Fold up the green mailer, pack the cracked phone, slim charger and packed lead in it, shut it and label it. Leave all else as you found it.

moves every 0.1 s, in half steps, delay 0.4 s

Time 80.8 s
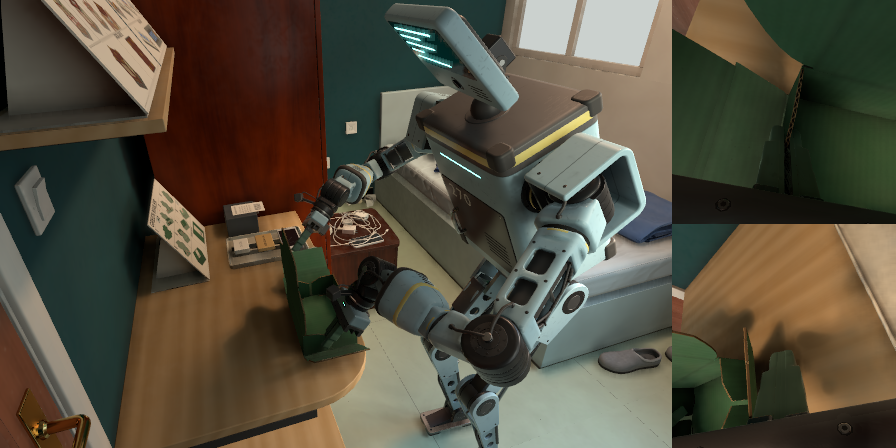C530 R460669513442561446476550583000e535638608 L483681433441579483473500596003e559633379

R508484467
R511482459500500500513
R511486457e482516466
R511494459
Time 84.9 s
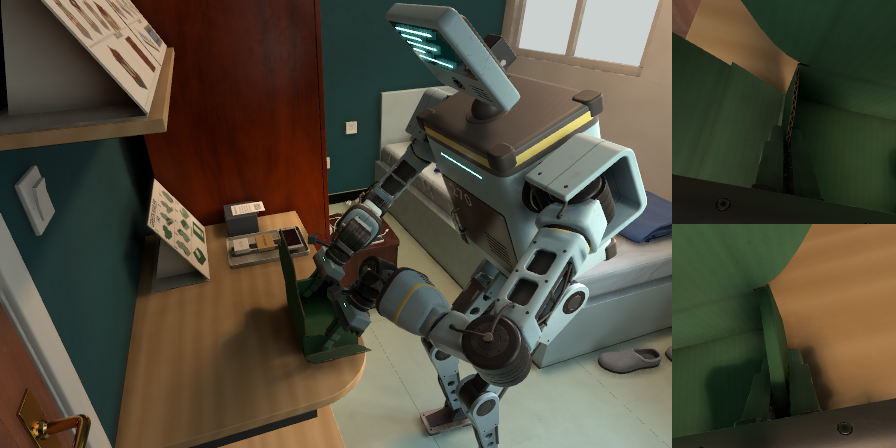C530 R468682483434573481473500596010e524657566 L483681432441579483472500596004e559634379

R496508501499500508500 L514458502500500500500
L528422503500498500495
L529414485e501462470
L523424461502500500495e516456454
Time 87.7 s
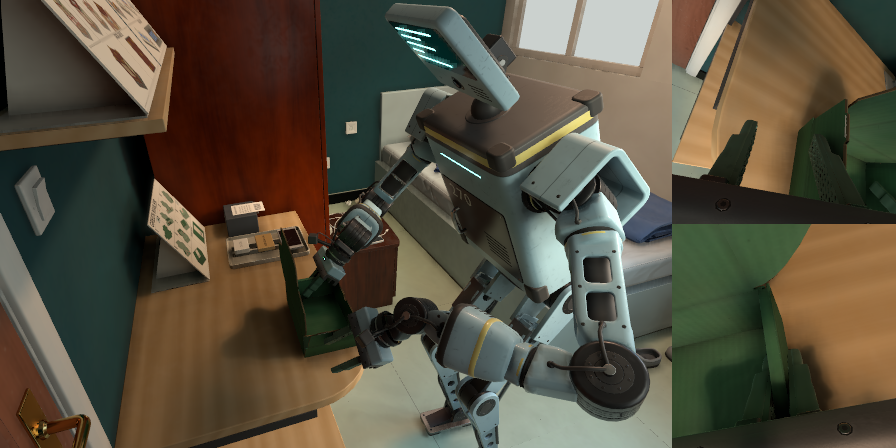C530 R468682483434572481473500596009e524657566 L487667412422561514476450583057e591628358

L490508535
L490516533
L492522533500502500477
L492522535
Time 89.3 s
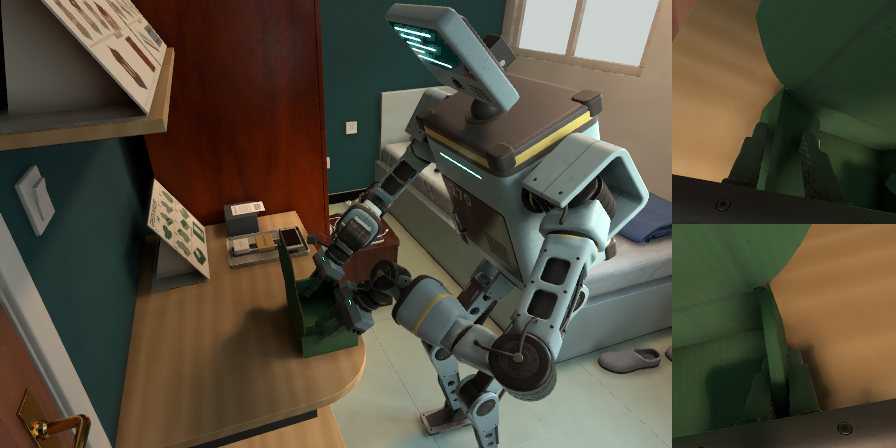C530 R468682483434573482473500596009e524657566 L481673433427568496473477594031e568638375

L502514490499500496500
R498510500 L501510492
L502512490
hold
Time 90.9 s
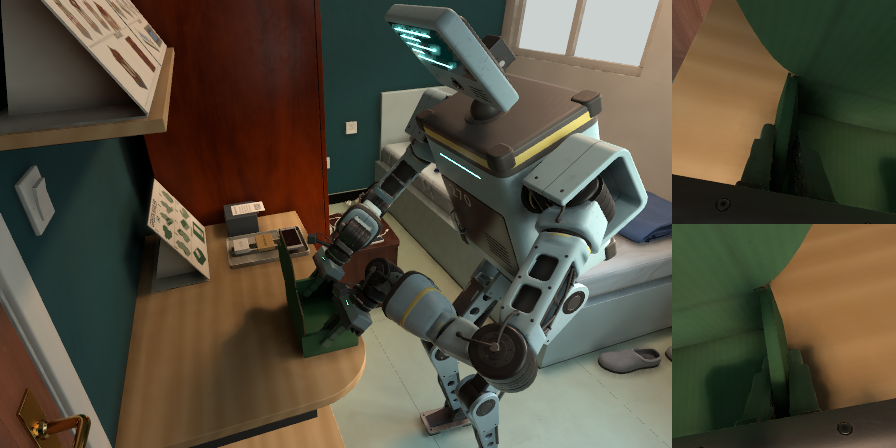C530 R468682483434573481473500596009e524657566 L481678432432571482473498596018e563638379

hold
hold
L498502502498500500500
hold
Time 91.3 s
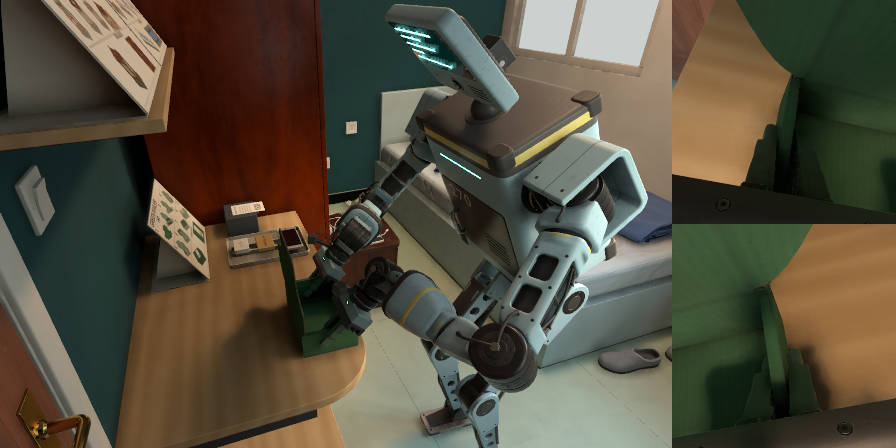C530 R468682483434572481473500596009e524657566 L481678432432571482473499596013e563638379

L500504502498500500497
L500510502
L500516502500500500500
L500520502500500500509
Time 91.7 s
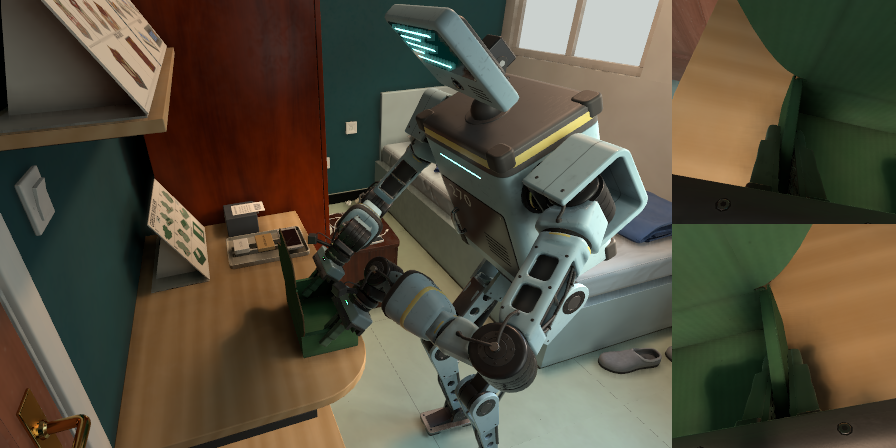C530 R468682483433572482473500596009e524657566 L481678431432571481473500596009e563638379

L500520502
hold
hold
hold
L500504502500500498490
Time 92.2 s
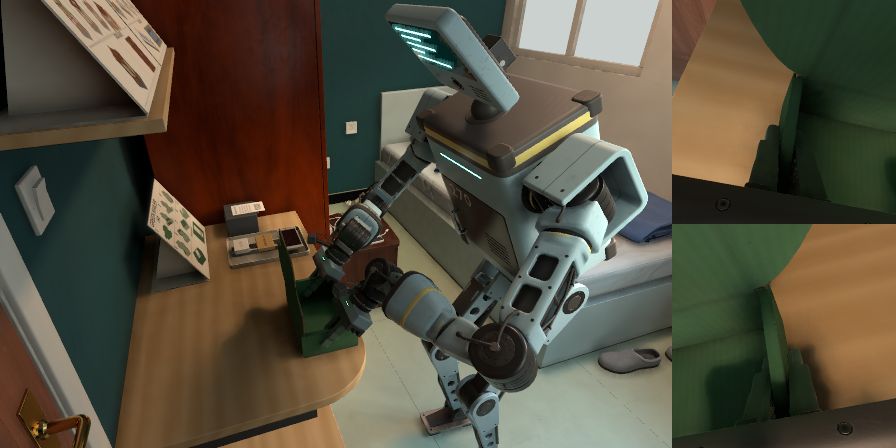C530 R467682483434573482473500596009e524657566 L481679431432570480472500596010e563638380

L500500502
hold
hold
hold
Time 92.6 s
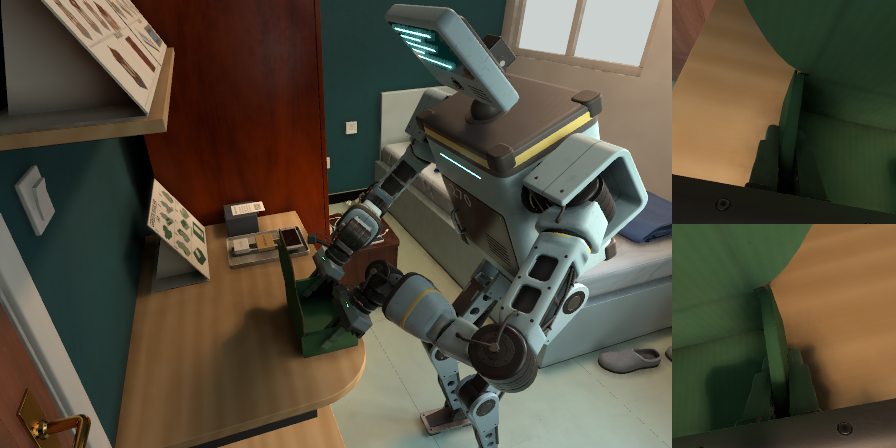C530 R467682483434573482473500596009e524657566 L481680431432570480472500596010e563639380

R498510500499500506509 L498508502502500498509
L498514502
L500520502
L500524502500500500509
L500526502
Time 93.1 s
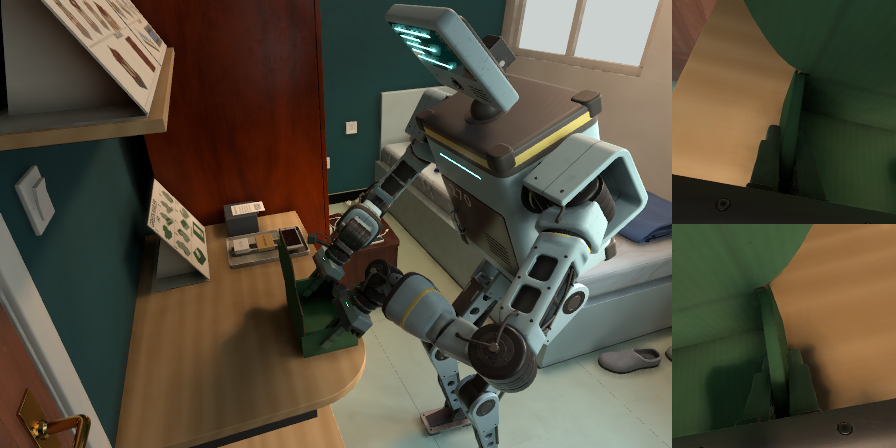C530 R467682483434573482473500596009e524657566 L481680431432570480472501596009e563639380

L500530502e502504502
L500532502
L500534502
hold
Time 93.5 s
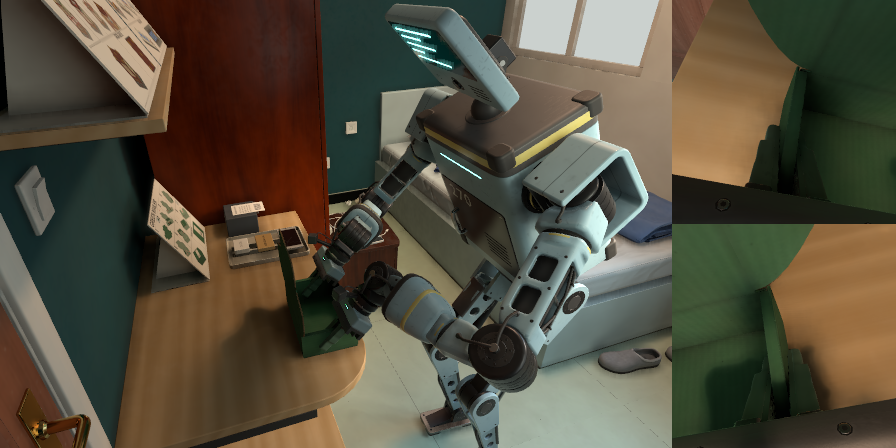C530 R467682483433572482473500596010e524657566 L481681431432571480472500596010e563639380

hold
hold
hold
hold
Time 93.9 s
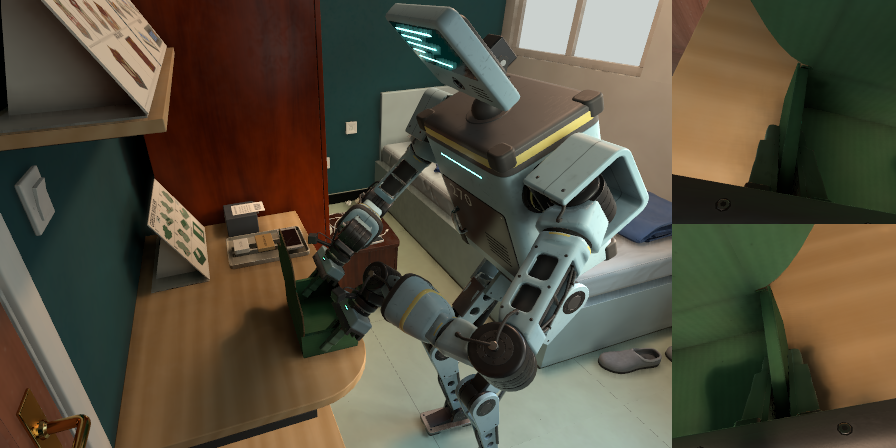C530 R467682483433572482473500596010e524657566 L481682432434572481472500596010e562638380

hold
L498534502
L498538502
hold
L498536502499500506509
hold
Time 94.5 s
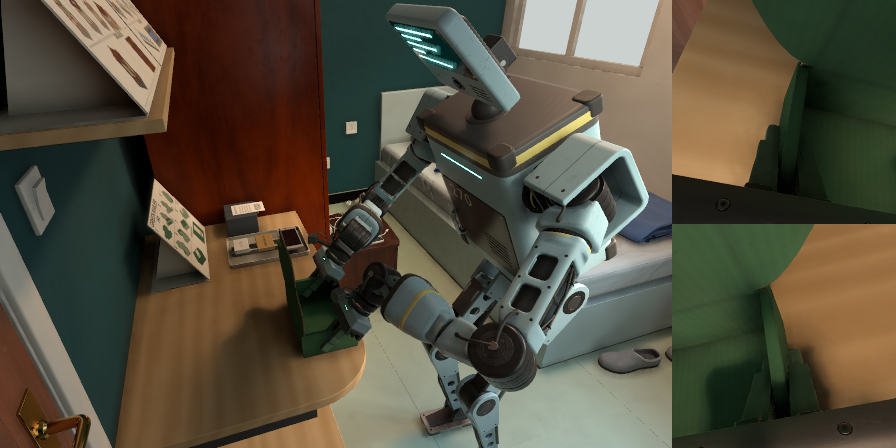C530 R467682483433572482473500596010e524657566 L482682432434573481472500596010e562638380

hold
L498536500497500508500
hold
hold
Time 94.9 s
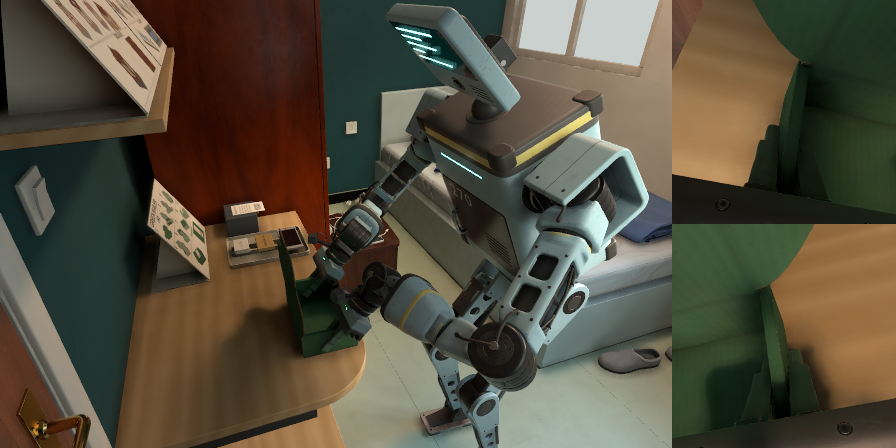C530 R467682483433572482473500596010e524657566 L482682432435573482472500596011e562638380

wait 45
R498506500499500504510 L498518500497500508510
R498498500 L498502500497500508509
R500492500 L498494500
R504482503e495494507 L504482501
R521452508e490488508 L520452503
R534422512 L535422506
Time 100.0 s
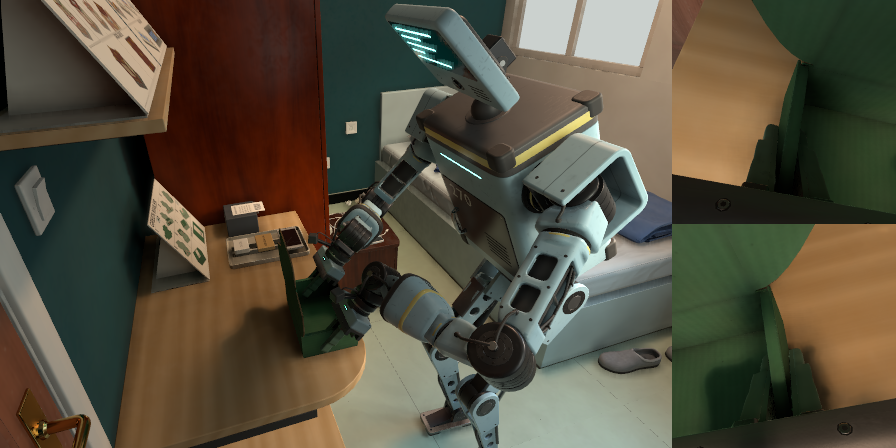C530 R467681483433572482474500596019e524657566 L482682432435574482473500596020e562638380

R536416525 L543416495e502472474
R530432540500498498540 L546428482500500500520e510470465
R510462546507486495540 L535432472500506500500e517464458
R489492549514474492540 L524442470498514498500
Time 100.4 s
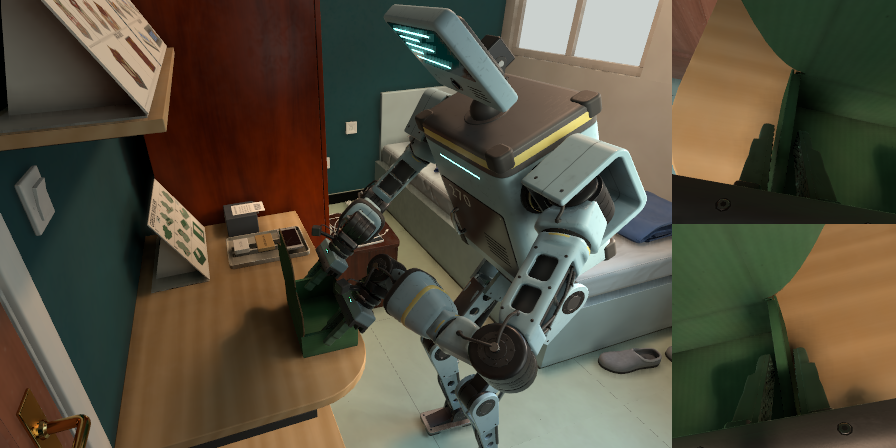C530 R471673484432570481473500596020e523656567 L484674433433571481473500596020e563638379

R481504550516470489540 L513454474497524493500
R481506550516468489530 L509464481497532493500
R481506550516466491500 L505466485497536493500
R483506550516468491500 L502468486497536493500
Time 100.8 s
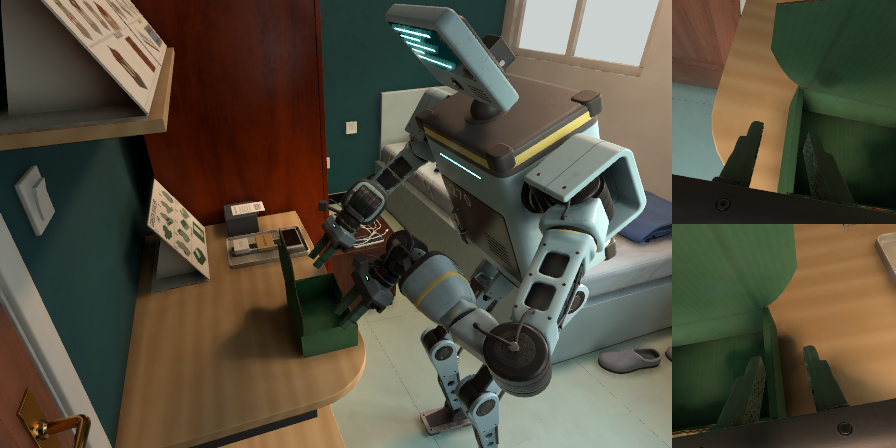C530 R475661492434572479466497594044e521652573 L493658429431571483476500597040e565631372

R481506551516468491500 L498466487497536493500
R481506550516468489500 L494466489497536493500
R481504551518468491500 L488466490497536493500
R483506552516468491500 L485470491499536494500
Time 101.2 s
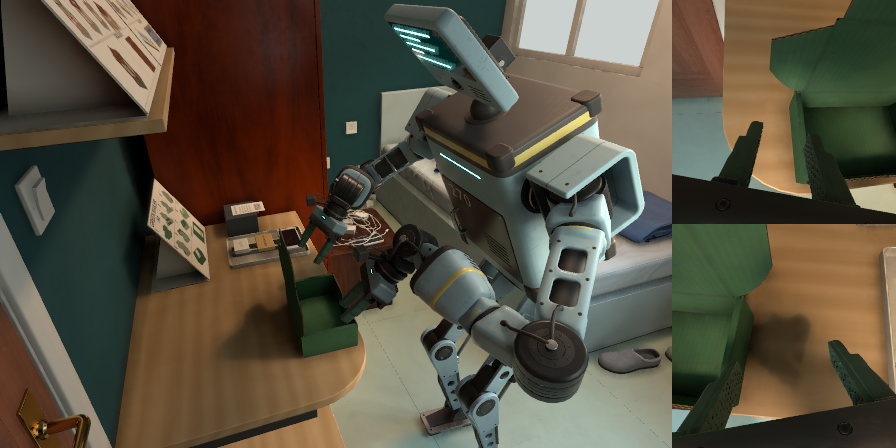C530 R471662503446580474444489582081e519643587 L495649425433574498500503600040e571622362

R483506552516468491500 L481470493499536494500e500464490
R483506550516468491500 L479470494497536493500e490466496
R483504552516468489500 L478470496497536493500e486474502
R483504552516468489500 L478472496497536493500e481478505
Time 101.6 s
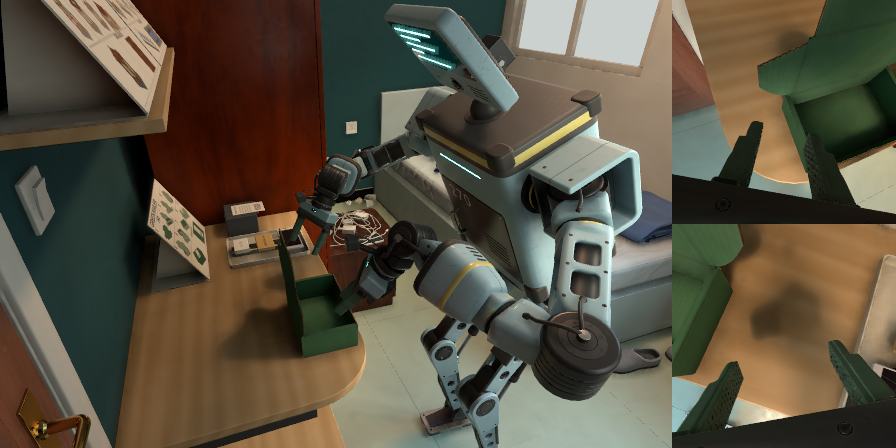C530 R466663514458587473425484564081e518633598 L493642423438577514528505596040e575613357

R483506552518466491500 L476474496497536493500
R483506554518466491500 L474474498497536493500
R482504554516468491500 L474474498497536493500
R483504554516468491500 L474476499497536493500
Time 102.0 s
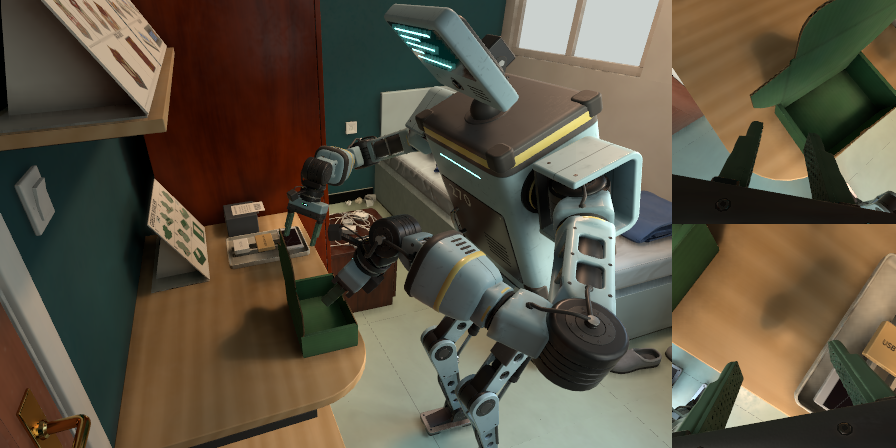C530 R463664526472593475411484542081e518625604 L489635421447580529553504585040e574606355

R481502553518468491500 L470480499497536495500
R481502553518468491500 L469484501497536495500
R483504554516468491500 L467488502497536493500
R482504556518466491500 L464494506497536493500
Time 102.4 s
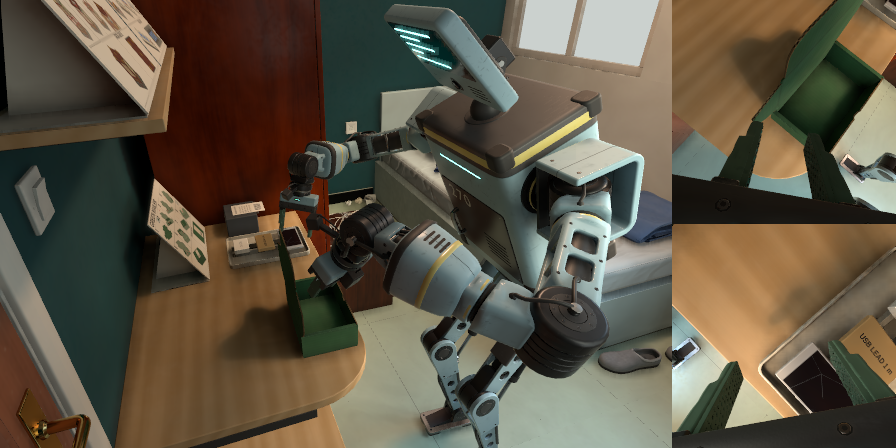C530 R458665539485597482402488513081e517620606 L482628421463583541576502565040e566602359

R482502556518466491500 L464500508497534493500
R483502552516470491500 L468502507497532495500
R489502530509482493500 L481500505498520498500
hold
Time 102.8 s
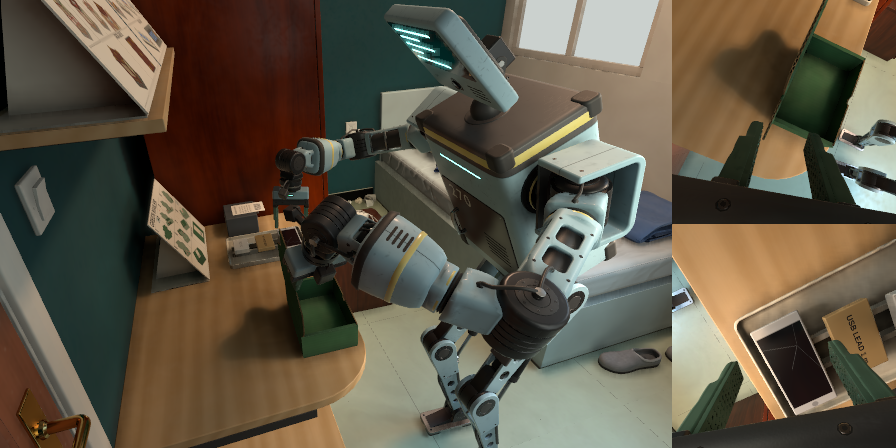C530 R455665549494599491401494491081e515618605 L476625421477585547590500545040e558600364

R500500500
hold
R500506500
R501534496500500502500
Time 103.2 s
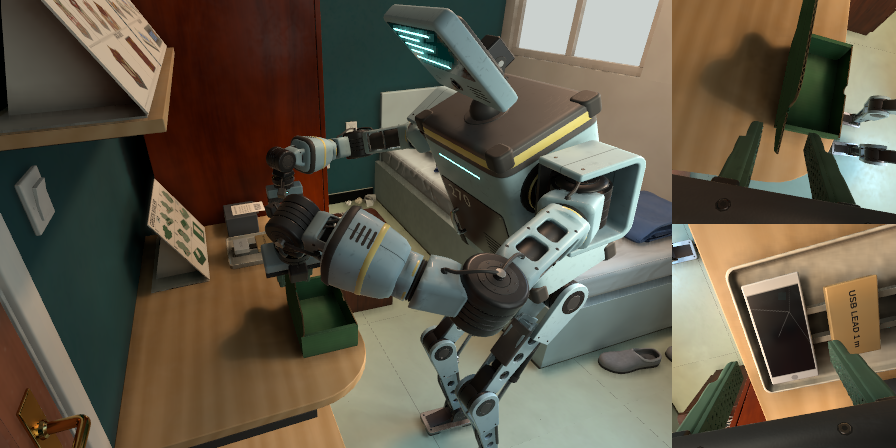C530 R451665558501600500404501473081e513616604 L471625422489586549596497527040e548598373

R503560494502498502500 L500502500
R503562494
R500552498
R500540500
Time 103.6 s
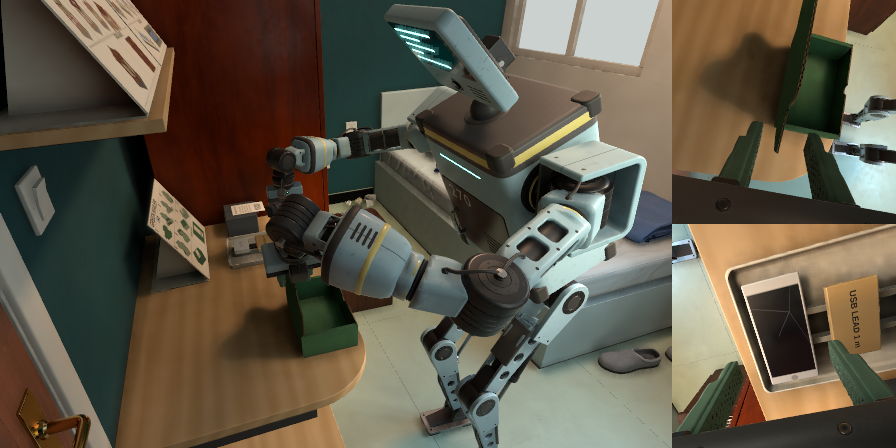C530 R451666557500600500404500473081e513616604 L471625422488586549596498527040e548598373

R500530500
R500516500
R500506500
Re500492502
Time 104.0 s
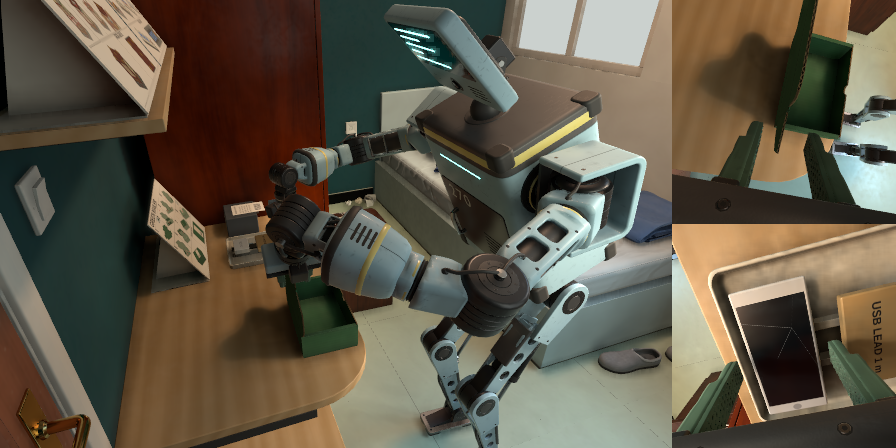C530 R452680556500600501404500472081e514622602 L471625422488586549596498527040e548598373

R502500500500500500460
R500498500500500500460
R502502500500500500460
R500500500500500500490
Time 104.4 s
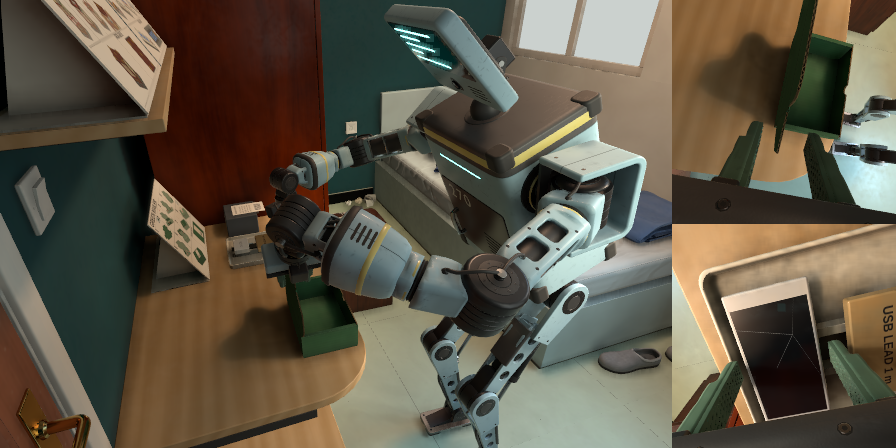C530 R452682556500600501404500472081e514622602 L471625422488586549596498527040e548598373

R500500500500500500490
R500500500500500500490
hold
hold
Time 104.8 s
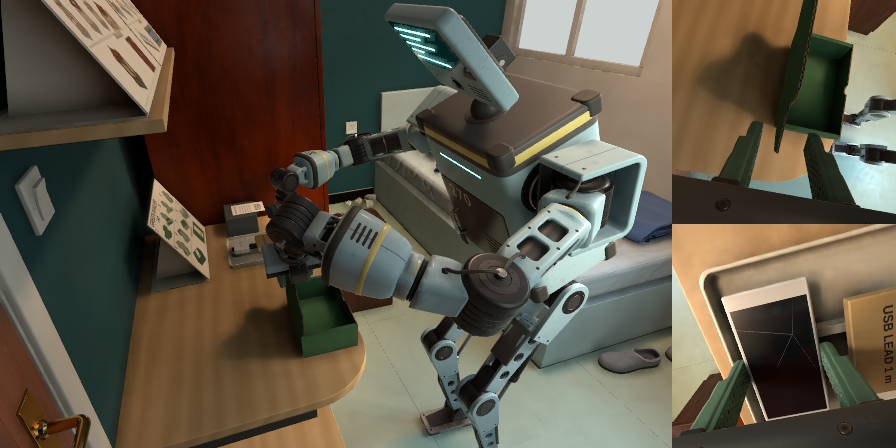C530 R452682557499600501404500472065e514621602 L471625422488586549596498527040e548598373

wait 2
R500456498
R501416492
R508410465
R520438434
R524468411498500500500
R525490401
R528500399500500502500
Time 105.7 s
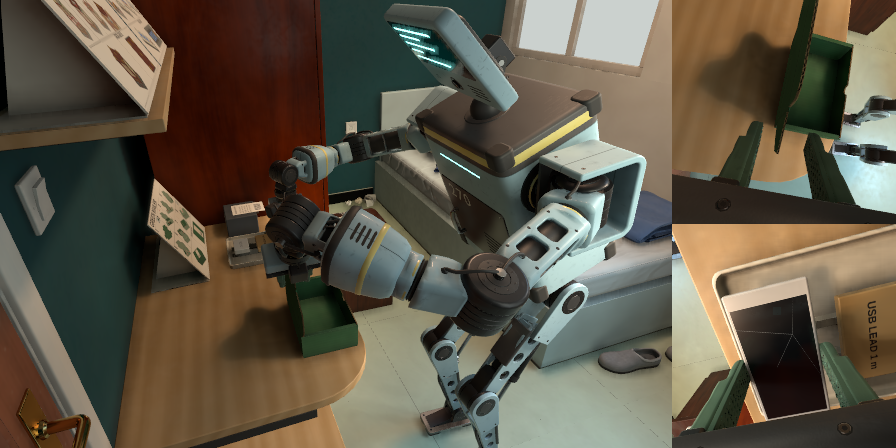C530 R452671555499600501404499472065e512618602 L471625422488586549596498527040e548598373

R530502398
R530502400
R528504397498502502500
R528502399e475516433
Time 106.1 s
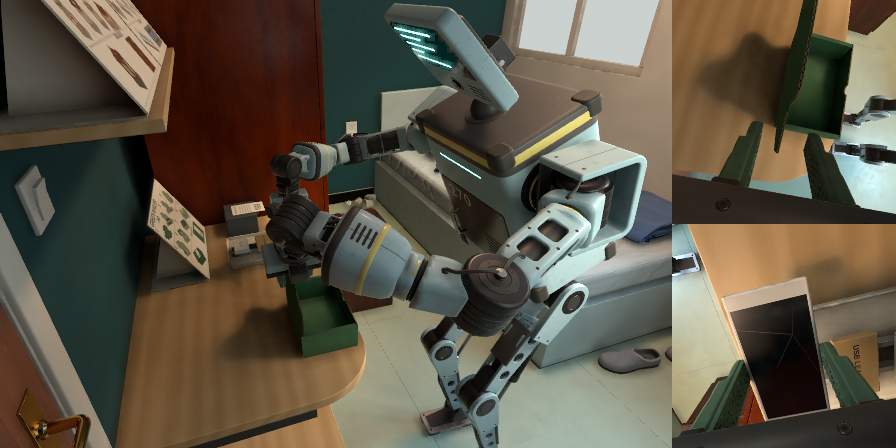C530 R457665539499600500404499472065e508620596 L471625422488586549596498527040e548598373

R530502400e476512429
R527502401500500502500e476502429
R530502398e476494427
R530502398e482496420
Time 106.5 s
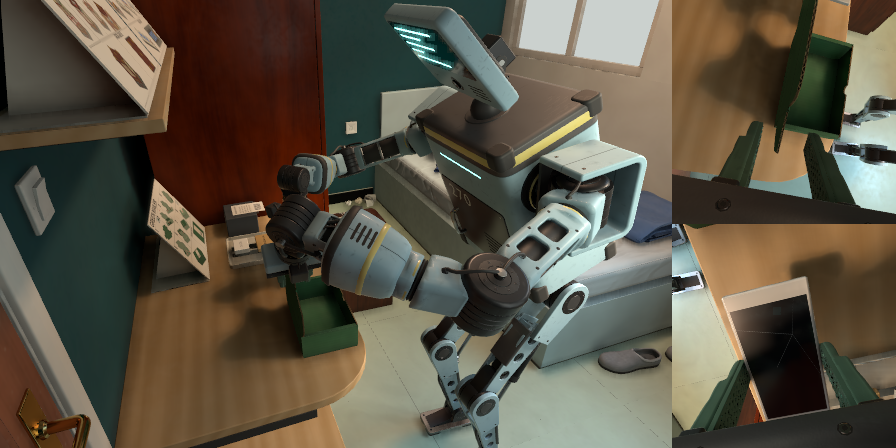C530 R463665517498600500404498473065e503626582 L471625422488586549596498527040e548598373

R530502400e488504417
R528502399
R529502402
R529502402
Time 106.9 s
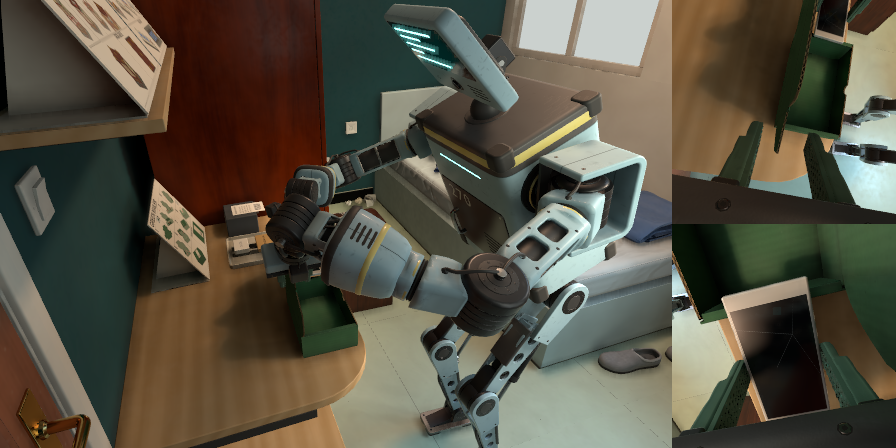C530 R470666494497600500404497473065e498626566 L471625422488586549596498527040e548598373

R526502407 L500500500
R516500442
R507500481
hold
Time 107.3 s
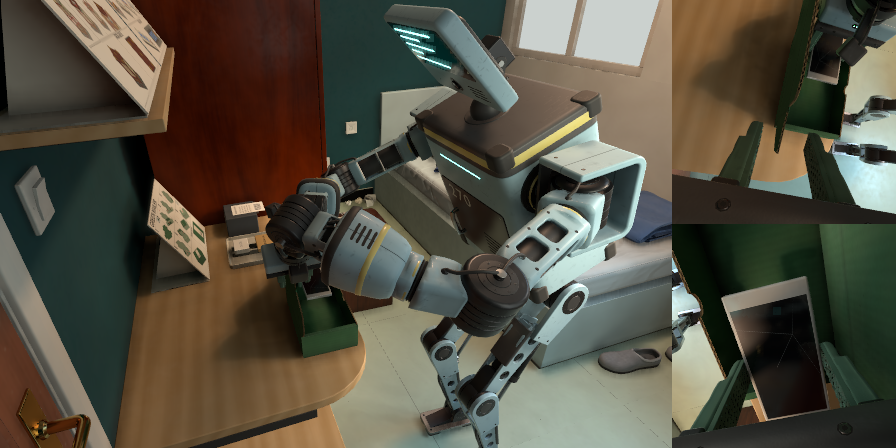C530 R477667470497600500404497473065e497627541 L471625422488586549596498527040e548598373

hold
hold
hold
R500540500502500500500
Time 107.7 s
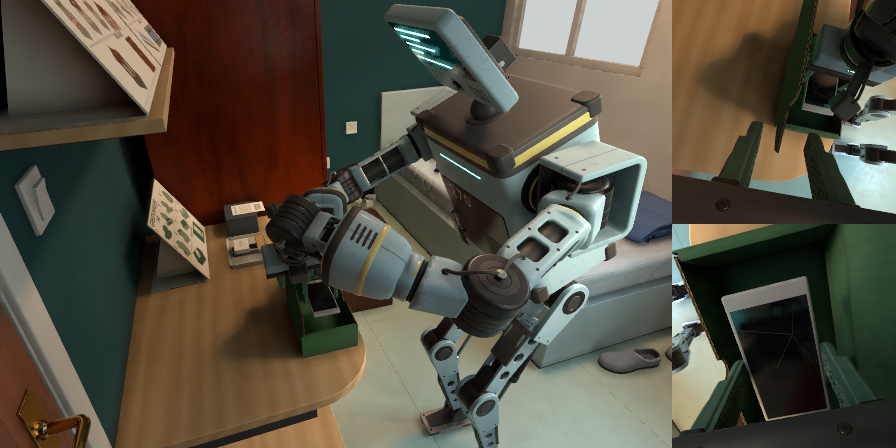C530 R481667459497600500404497473065e498627534 L471625422488586549596498527040e548598373

R498580500
R500584500502500500500
R500560498
R502540498
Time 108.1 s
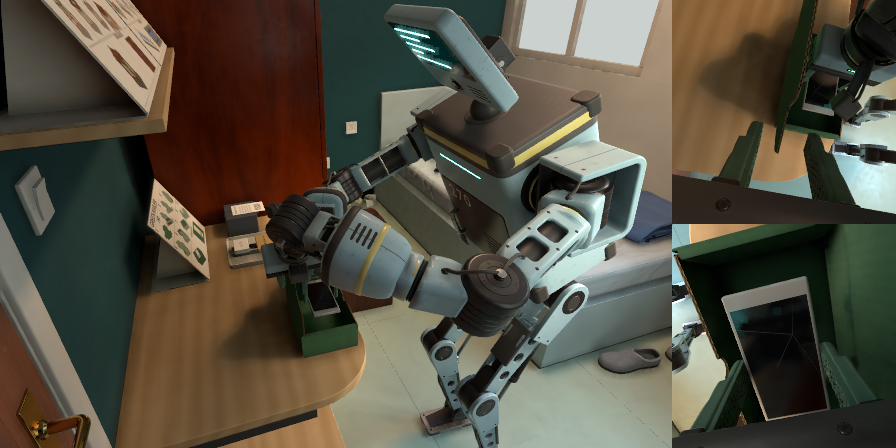C530 R480668460496600499404496473065e498628534 L471625422488586549596498527040e548598373

R502530500500500500510
R500516500
hold
hold
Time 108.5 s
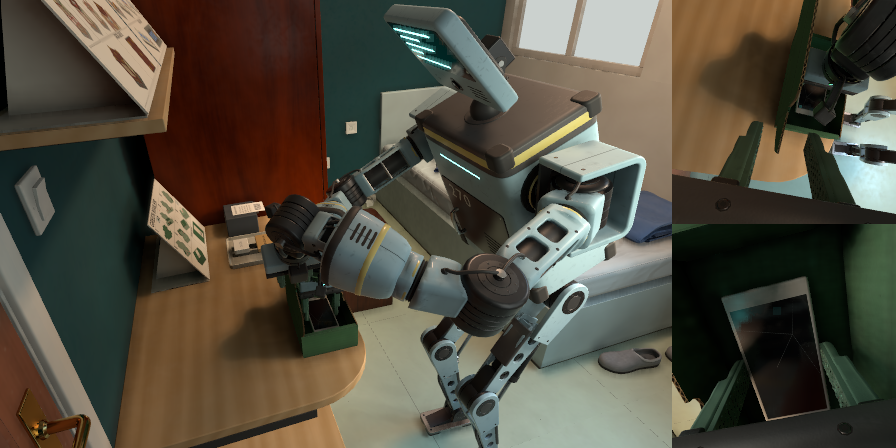C530 R480683460496600501404497473065e501633534 L471625422488586549596498527040e548598373

hold
hold
R502488502
R504466503
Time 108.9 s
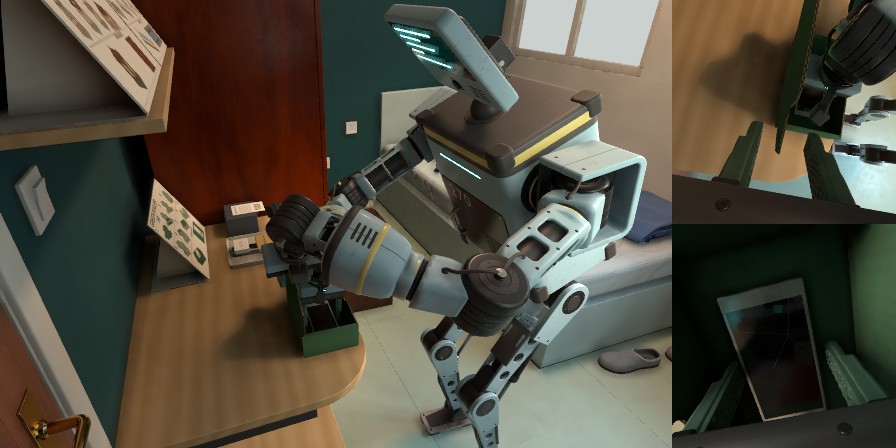C530 R480686459496600501404497473074e502634534 L471625422488586549596498527040e548598373

R502432500
R502410502500500502516e479462504
R499410520e474458520
R494428544500502500500e470454542
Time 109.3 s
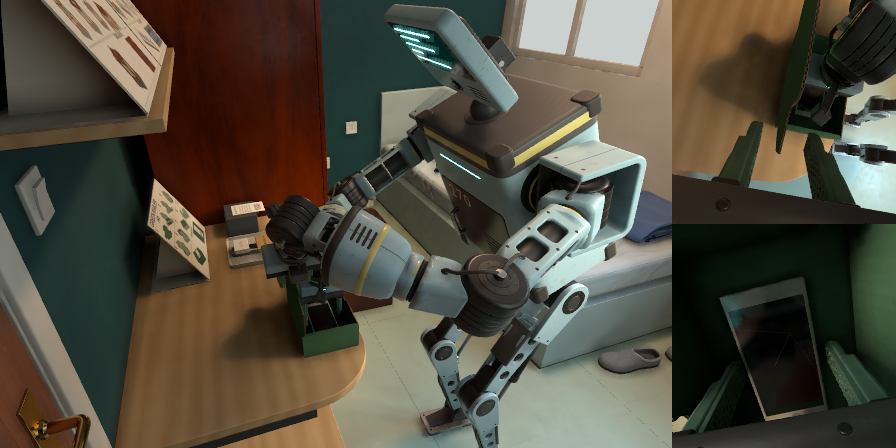C530 R480683460497600501404497473075e501633534 L471625422488586549596498527040e548598373

R489458565498510500500e478470565
R482480578496520501500
R480494582494528501500
R478498579493534503500
